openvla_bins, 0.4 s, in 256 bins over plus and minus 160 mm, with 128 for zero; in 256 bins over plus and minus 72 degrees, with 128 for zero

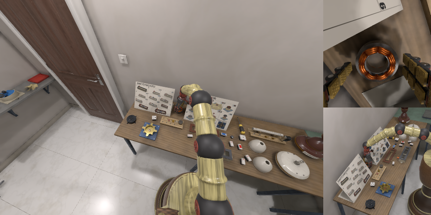R 192 9 1175, -5 61 79, -67 57 -48, 102. Base. Camera 958, 0 -64 -77

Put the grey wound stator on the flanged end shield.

128 133 135 128 128 128 197 128 128 128
